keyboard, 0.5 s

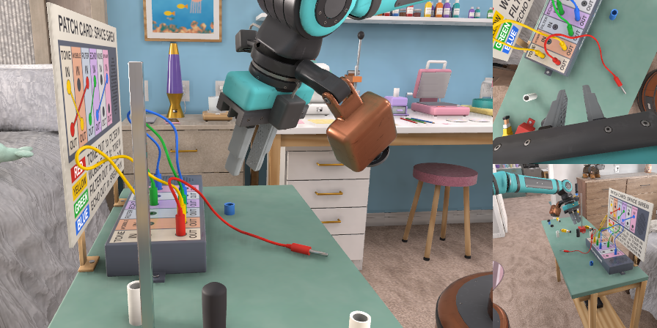R 0 131 546, -28 91 30, 73 0 68, 27. Camera 300, 0 24 97, 100 -1 0

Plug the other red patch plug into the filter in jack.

> d60 f42 w58 k24 q10 l29
